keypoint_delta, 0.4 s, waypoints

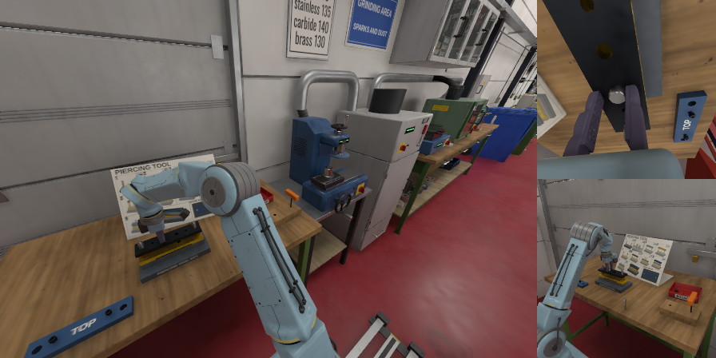R -368 473 446, -2 100 3, 55 3 -83, 27. Base. Camera 585, 0 48 88, 100 0 0

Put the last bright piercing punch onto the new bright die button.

R516480499498500504503500497
